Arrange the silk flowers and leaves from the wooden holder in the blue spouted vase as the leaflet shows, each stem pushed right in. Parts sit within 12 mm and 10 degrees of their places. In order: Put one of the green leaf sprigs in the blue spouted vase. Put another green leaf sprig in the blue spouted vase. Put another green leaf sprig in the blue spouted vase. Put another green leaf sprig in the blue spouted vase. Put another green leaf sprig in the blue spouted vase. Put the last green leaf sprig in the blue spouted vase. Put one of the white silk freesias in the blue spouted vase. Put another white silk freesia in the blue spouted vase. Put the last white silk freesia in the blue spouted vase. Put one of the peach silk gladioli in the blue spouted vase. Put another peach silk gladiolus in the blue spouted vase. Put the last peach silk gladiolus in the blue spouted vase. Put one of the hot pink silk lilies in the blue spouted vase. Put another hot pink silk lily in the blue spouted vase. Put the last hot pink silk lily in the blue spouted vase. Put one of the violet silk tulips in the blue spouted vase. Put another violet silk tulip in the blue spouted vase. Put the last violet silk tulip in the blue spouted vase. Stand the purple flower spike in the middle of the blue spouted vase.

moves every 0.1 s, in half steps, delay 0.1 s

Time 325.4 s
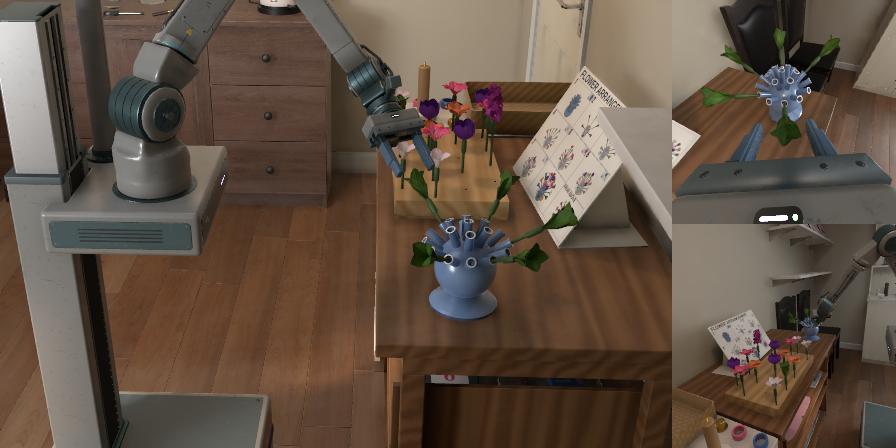C527 R541673647538556426411500454061e461576699

R489480600492492514500
R498488610490484524500
R501496614491476531500
R503500613497468538500
R502502615502462540500
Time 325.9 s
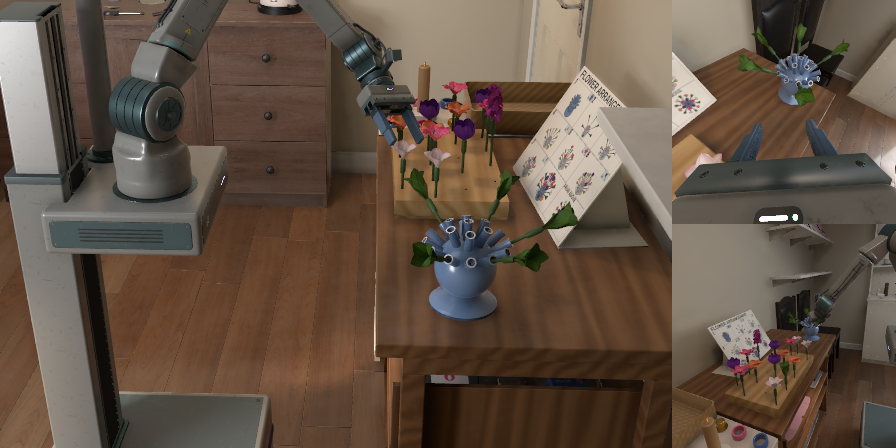C527 R539669675538558428421480442061e455574702

R504502615507456538500
R503502617511452535500
R503500619514450532500
R502500621515450531500
R503500619517448525500
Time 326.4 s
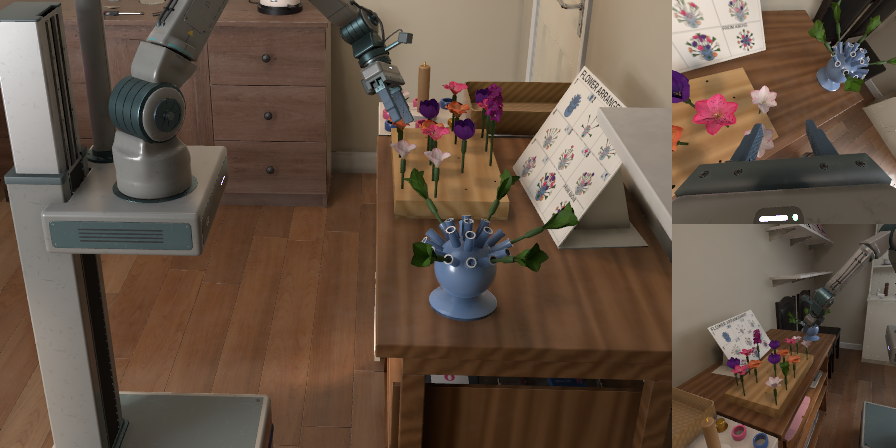C527 R540669706542576450461465415061e456572699

R502500621519446521500
R501498623520446515500
R501498623521446511500
R501500623523446508500
R502500621524448504500
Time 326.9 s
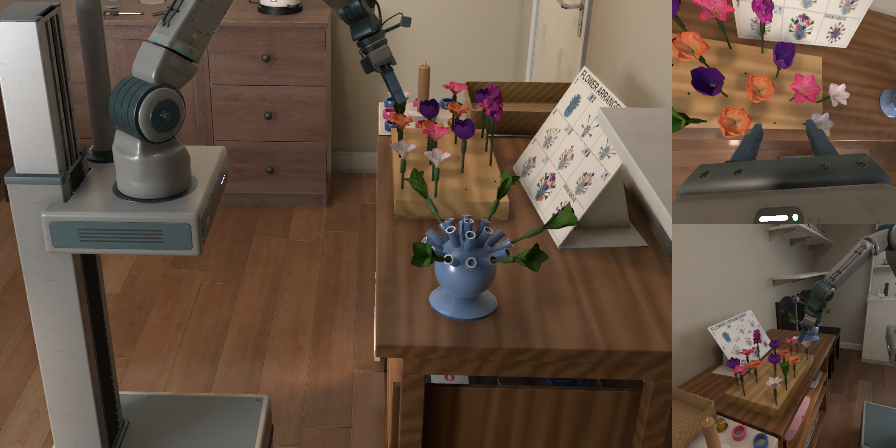C527 R540669739544588485511478403061e459572696

R502500621527454499500
R502504621526460496500
R504512615521472496500
R506520605518482499500
R508528578512492499500
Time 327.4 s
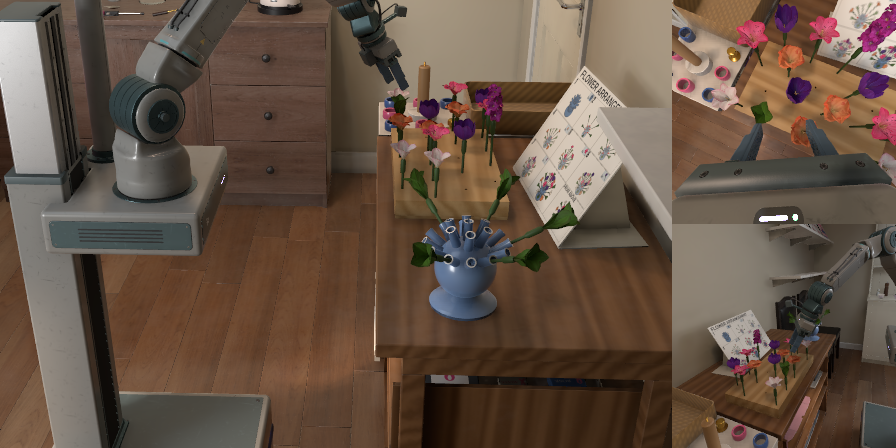C527 R541670770544588518544496410061e465577698

R508530543
R505522518503500499500
hold
hold
hold
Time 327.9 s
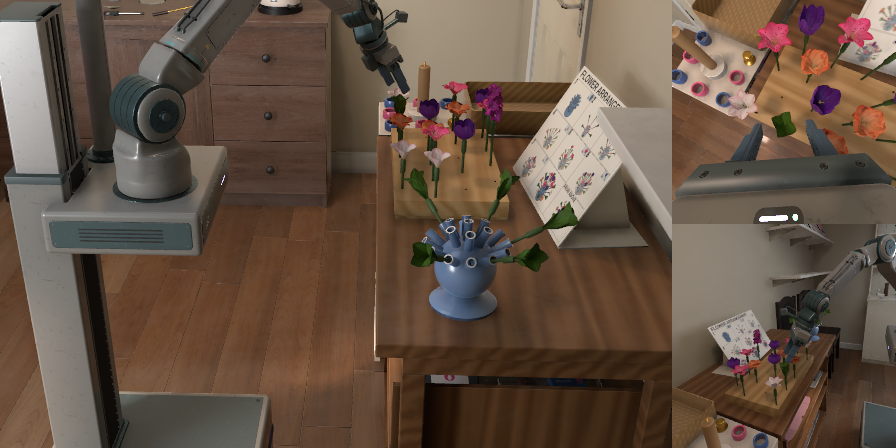C527 R542675778544587523547500412061e468584703

hold
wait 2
R504520502
R508542506
R512554507
R510550507
